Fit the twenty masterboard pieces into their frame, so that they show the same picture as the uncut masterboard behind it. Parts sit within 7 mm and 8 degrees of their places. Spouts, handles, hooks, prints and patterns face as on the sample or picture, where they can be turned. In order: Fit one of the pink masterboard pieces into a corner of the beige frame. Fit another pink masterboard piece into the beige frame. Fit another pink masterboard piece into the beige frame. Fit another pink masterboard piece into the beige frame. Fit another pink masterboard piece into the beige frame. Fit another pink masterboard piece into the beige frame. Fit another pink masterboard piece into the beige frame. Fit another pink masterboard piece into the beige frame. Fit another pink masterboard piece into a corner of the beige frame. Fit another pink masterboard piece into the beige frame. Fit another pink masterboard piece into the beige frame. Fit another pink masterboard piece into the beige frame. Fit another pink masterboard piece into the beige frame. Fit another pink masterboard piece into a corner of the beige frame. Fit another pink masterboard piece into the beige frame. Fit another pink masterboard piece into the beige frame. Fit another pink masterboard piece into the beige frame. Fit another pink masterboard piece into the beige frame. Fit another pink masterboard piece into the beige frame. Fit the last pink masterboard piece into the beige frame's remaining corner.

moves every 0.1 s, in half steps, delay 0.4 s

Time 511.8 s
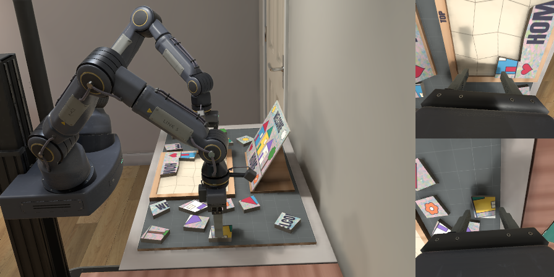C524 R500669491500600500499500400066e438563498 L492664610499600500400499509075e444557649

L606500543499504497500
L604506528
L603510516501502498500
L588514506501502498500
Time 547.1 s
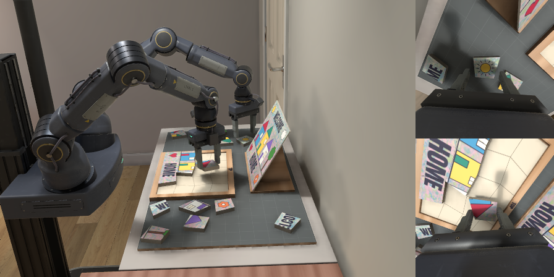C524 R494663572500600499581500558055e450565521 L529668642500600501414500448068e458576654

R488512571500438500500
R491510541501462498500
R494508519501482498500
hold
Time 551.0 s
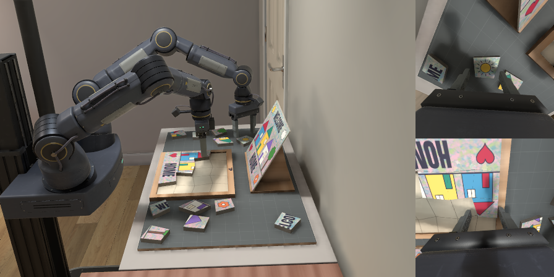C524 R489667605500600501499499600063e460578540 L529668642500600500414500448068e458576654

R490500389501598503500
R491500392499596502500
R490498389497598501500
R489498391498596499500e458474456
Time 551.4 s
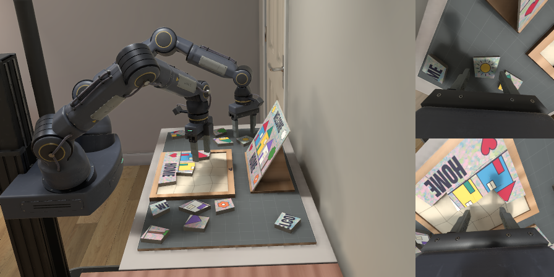C524 R488663585501600501557499582068e453567528 L529668642500600500414500448068e458576654

R489500389500600500500e457476458
R489502391500598500500e459480466
R491504392499596502500e464484473
R491510397499592502500
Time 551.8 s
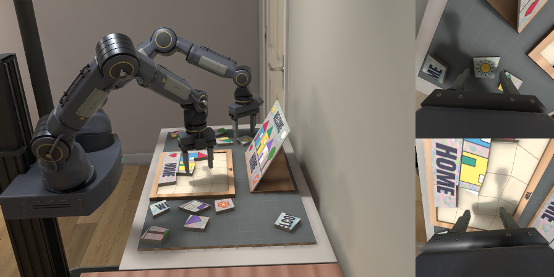C524 R486663561500600500597500522068e443559517 L529668642500600500414500448068e458576654

R492516411500580500500
R493518430500562500500
R495516456500540500500
R497510480498518499500
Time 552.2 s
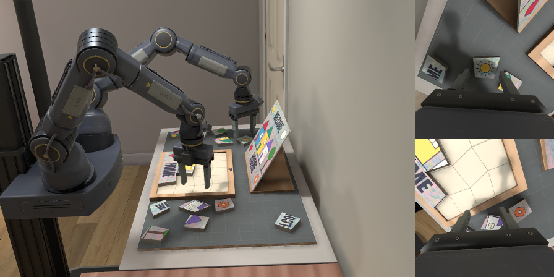C524 R484664537500600500587500451068e434554508 L529668642500600501414500448068e458576654

R497504494
R498500499500500500500
hold
R497498501500500500500
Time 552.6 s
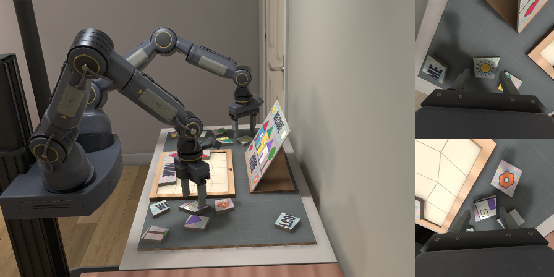C524 R483668524500600501560500420068e431553505 L529668642500600501414500448068e458576654

L498500499
L498506499498498499500
L498514499
L498520499
L498520499
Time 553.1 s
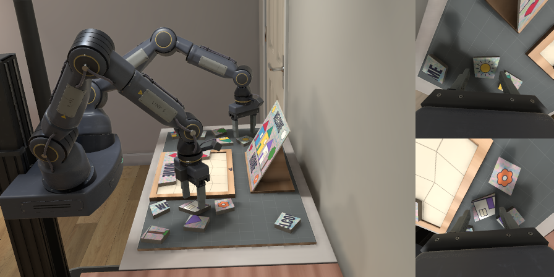C524 R483669523500600500559500420068e431553505 L529668642500600501414500448068e458576654

L498514499
L497506501
L497502501
hold
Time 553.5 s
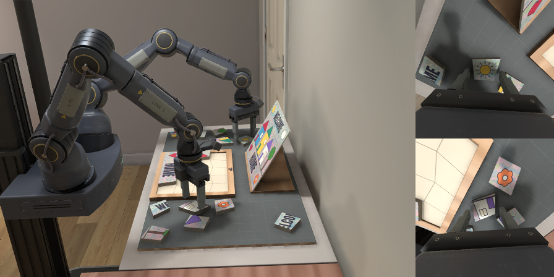C524 R483668523500600500559500420068e431553505 L529671641500600500415500448068e459578654

L498498499500500500497
hold
hold
hold
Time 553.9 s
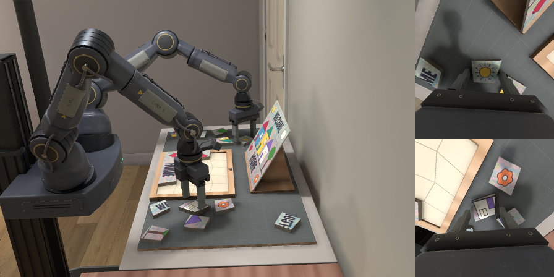C524 R483668523500600500559500420068e431553505 L529673641500600500415500448068e460579654

hold
L497498501500500500497
hold
L497498501500500500497
hold
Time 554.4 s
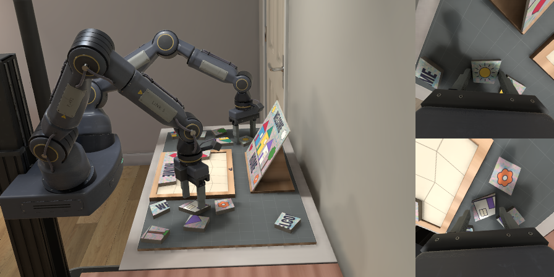C524 R483668523500600500559500420068e431553505 L529673641500600500415500448065e460579654

L497498501500500500497
hold
L500500500500500500497
hold
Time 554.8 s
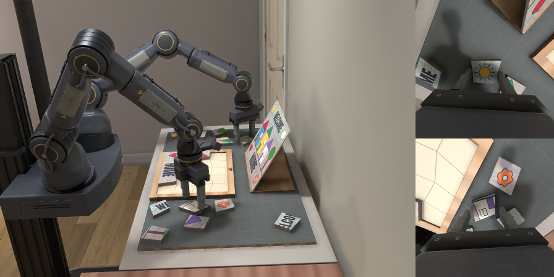C524 R483668523500600500559500420068e431553505 L529673641500600500415500448059e460579654

hold
hold
hold
L497488501
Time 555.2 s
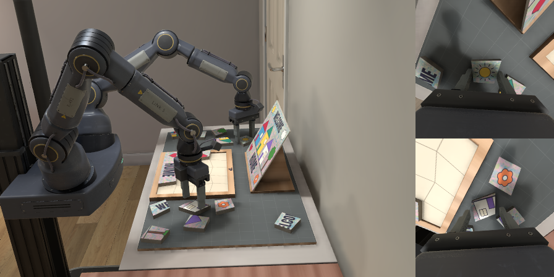C524 R483668523500600500559500420068e431553505 L529673641500600500415500448057e460579654

L497478498
L493464492500494500500
L485458482500486500500
L468460464500472500500
L451470443500456500500
L441482424500446500500
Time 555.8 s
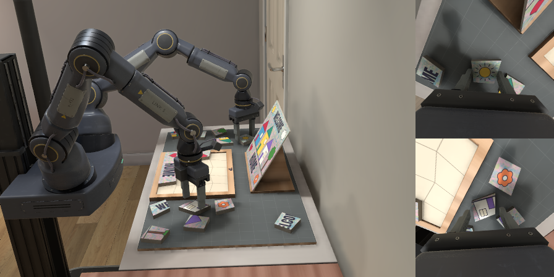C524 R483669523500600500559500420068e431553505 L529671641500600500415500447057e459578654

L435494418500440500500
L433502415500436500500
L434506420500440500500
L444510432499448502500
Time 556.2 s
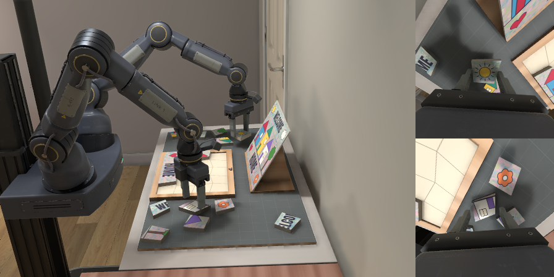C524 R483668523500600500559500420068e431553505 L522664633500600500428500431057e454569650

L455512445499458502500
L473510467500474500500
L486506483498488499500
L493502496
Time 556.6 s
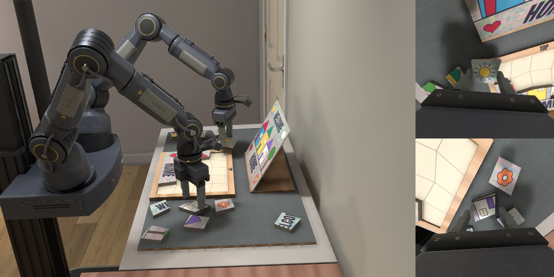C524 R483669523500600500559500420068e431553505 L509664615500600500465500406057e448560639

L497500501500498500500
hold
hold
L496504500
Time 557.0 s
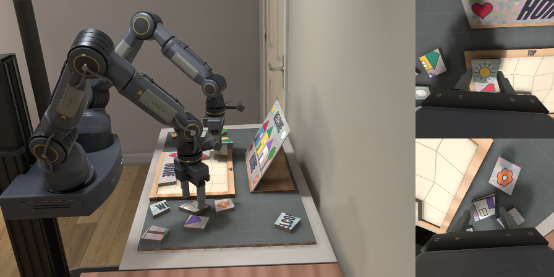C524 R483669523500600500559500420068e431553505 L502666607500600500487500401057e446558633

L493508501
L493510501
L495510502
hold
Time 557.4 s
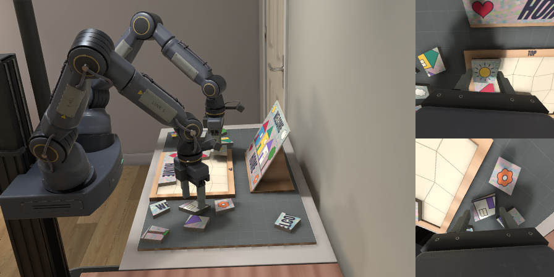C524 R483669523500600500559500420068e431553505 L502666607500600500488500401057e446558633

L495502502
hold
L497502501
L499506502
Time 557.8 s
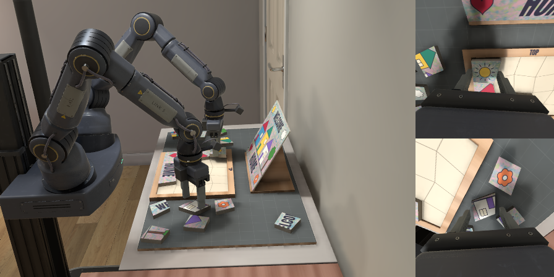C524 R483669523500600500559500420068e431553505 L501669607500600500488500401057e447559633

L499510502
L498506503
L498502503500500500508
L498500503
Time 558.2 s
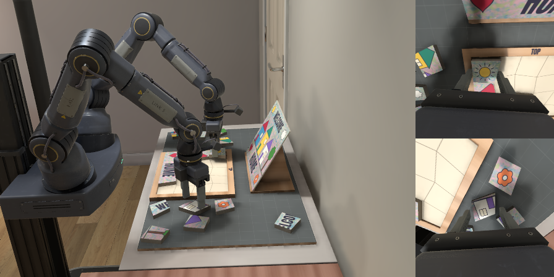C524 R483668523500600500559500420068e431553505 L500669607500600500488500401057e447559633

hold
hold
hold
hold
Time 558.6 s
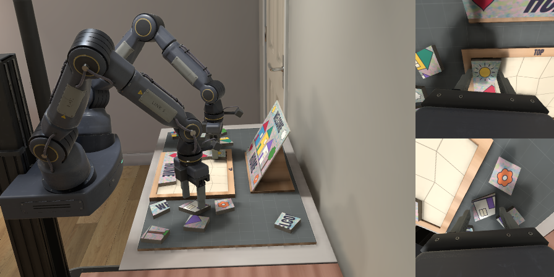C524 R483669523500600500559500420068e431553505 L500671607500600500488500401057e448560633

L499490502
L497480505500502500500
L488472518500510500500
L472468537500522500503
R499498502 L455472564500538500500
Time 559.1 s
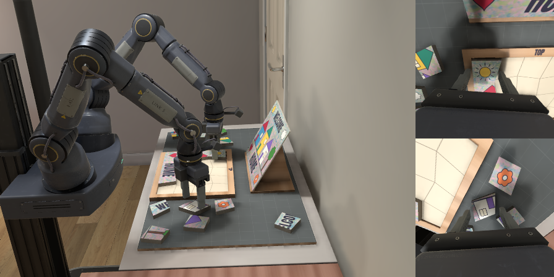C524 R483669523500600500559500420068e431553505 L500671607500600500488500401065e448560633

L442480589500552500500
L432490602500560500500
L428496609500562500500
L426500608500564500500
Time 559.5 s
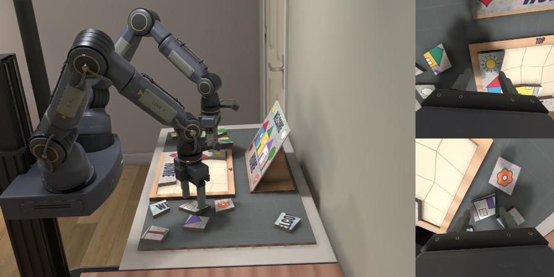C524 R483669523500600500559500420068e431553505 L497665613500600500475500403065e444556637

L428502604500562500500
L428506604502562501500
L431510604502562501500
L444514585500552500500
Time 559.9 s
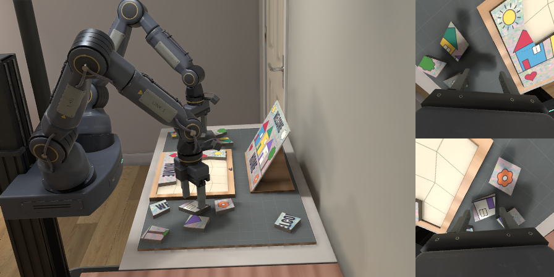C524 R483668523500600500559500420068e431554505 L482663636500600500436500424068e432549654

L453518568500542500500
L471516541502526501500
L485510519502512501500
L494504506
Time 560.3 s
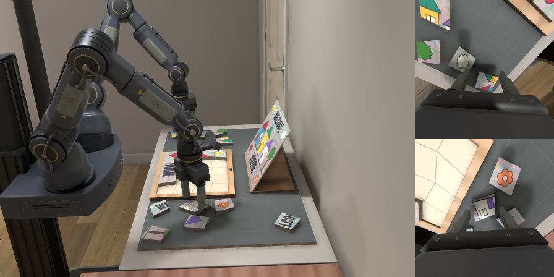C524 R483668523500600500559500420068e431554505 L467665658500600500408500460068e419546667

L497500501500502500500
hold
hold
L500506500500498500500
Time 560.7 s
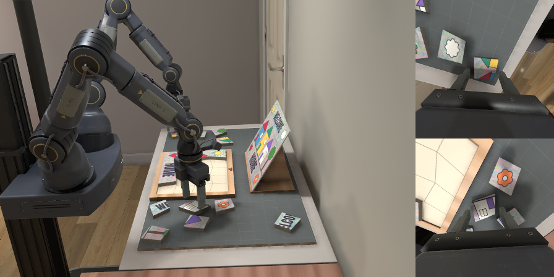C524 R483668523500600500559500420068e431554505 L462668666500600500403500476068e415547672

L499512502
L497516501502498501500
L498516499
L498512499
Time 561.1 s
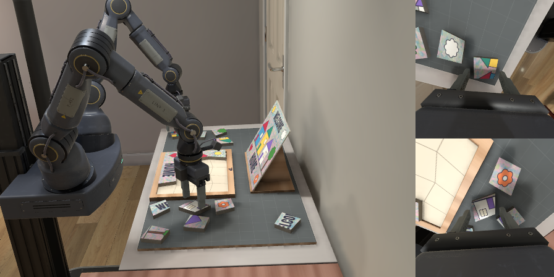C524 R483668523500600500559500420068e431554505 L462669666500600500403500477068e415547672

L498506499
hold
hold
L498500499500500500497
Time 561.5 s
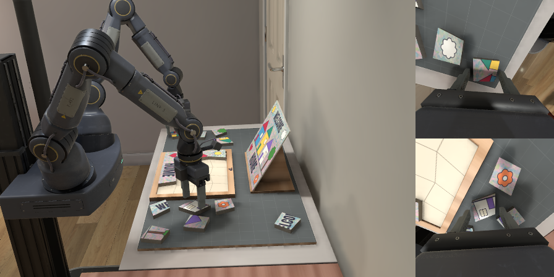C524 R483668523500600500559500420068e431554505 L462672666499600500403499476068e419548672

hold
L499498502
L499498502498500499497
hold
L498498499501500498497
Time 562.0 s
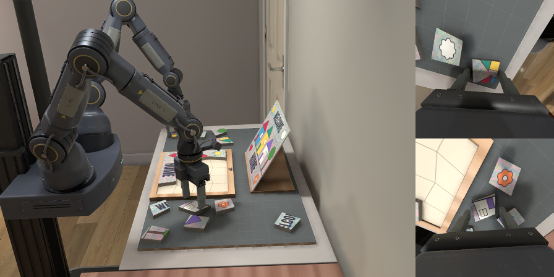C524 R483668523500600500559500420068e431554505 L462673666499600500403499476068e419549672

hold
L498498499500500500497
hold
L498500499500500500497
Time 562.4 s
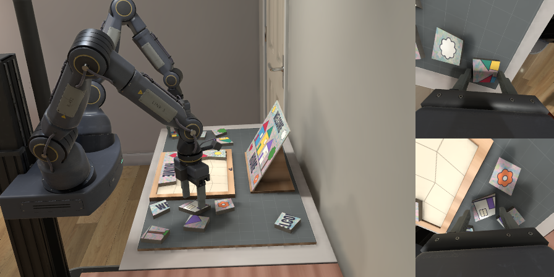C524 R483668524500600500559500420068e431554505 L462673666500600500403500476059e419549673

hold
hold
hold
hold
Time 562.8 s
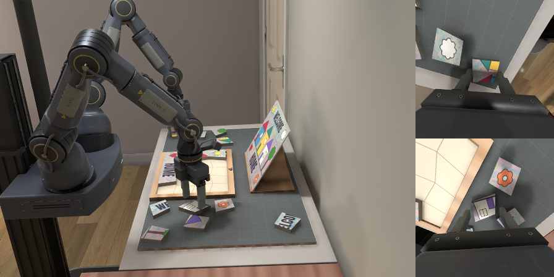C524 R483668524500600500559500420068e431554505 L462673666500600500403500476056e419549672

L497490501
L498478499
L503466490
L509460475500502500500
L517464448
L528472420500504500500
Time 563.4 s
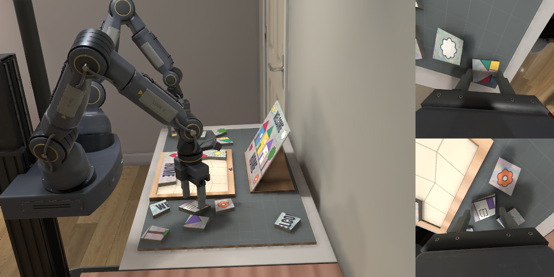C524 R483669524500600500559500420068e431554505 L462671666500600500403500476056e418548672

L537486400500506500500
L541496390500504500500
L543498385500504500500
L542498384500506500500
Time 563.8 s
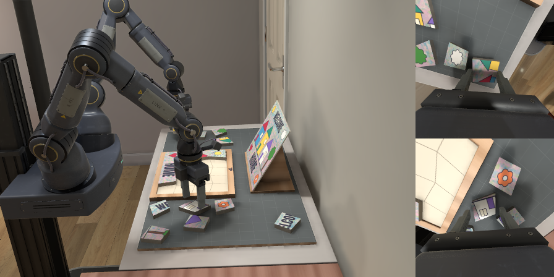C524 R483668524500600500559500420068e431554505 L465664658500600500403500477056e415546670

L542500384498506499500
L542500386498504499500
L542502386498506499500
L541506390500506500500
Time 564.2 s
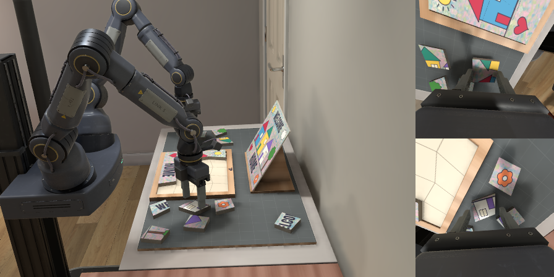C524 R483668523500600500559500420068e431554505 L475663633500600501402500481056e426547662

L534510409500504500500
L526512428
L514510458498502499500
L507508479
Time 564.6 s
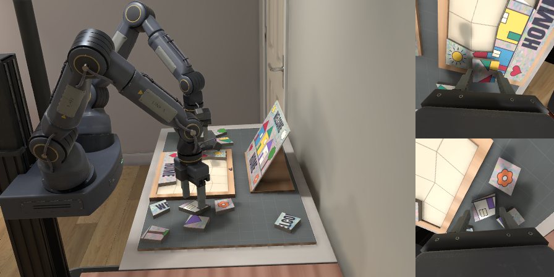C524 R483669523500600500559500420068e431554505 L484663608500600501401500485056e438552649

hold
hold
hold
hold
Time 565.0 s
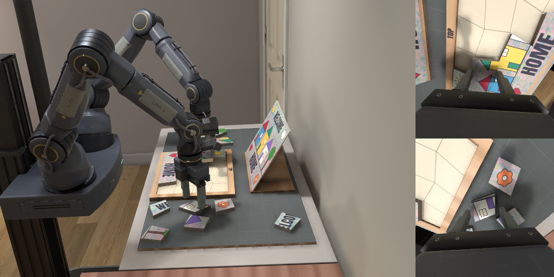C524 R483669523500600500559500420068e431554505 L489666594499600500401499487056e446558638

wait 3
L494504503501500498500
L491508504
L494510503499500497500
L497510501
L497508501
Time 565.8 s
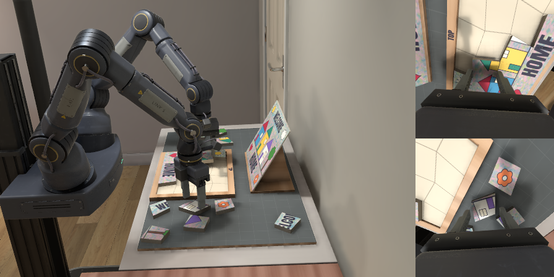C524 R483668523500600500559500420068e431554505 L490666594500600500401500487056e447558638

L496506503
L495504504
L494502503500500500508
hold
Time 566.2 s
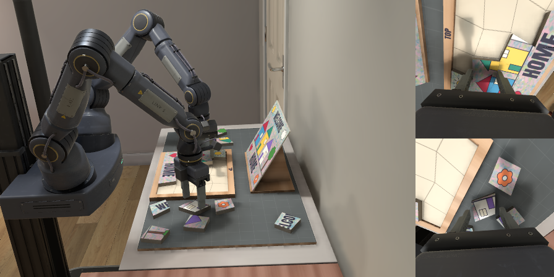C524 R483668523500600500559500420068e431554505 L489669595501600500401501487056e447559637

hold
hold
hold
hold
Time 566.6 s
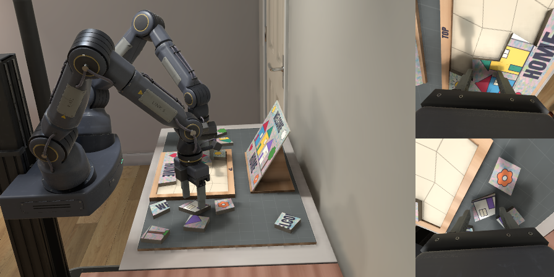C524 R483669523500600500559500420068e431554505 L488670595501600500401501487056e447559637

L499492502
L500482504500500500504
L505474519500498500500
L514472537500496500500
L524478564500492500500
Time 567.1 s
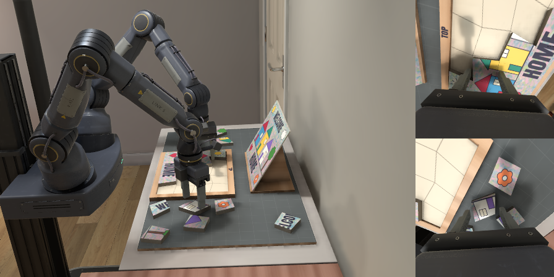C524 R483669523500600500559500420068e431554505 L488670595501600500401501487064e447559637

L533486585500488500500
L540492597500486500500
L541498603500486500500
L542504606500486500500
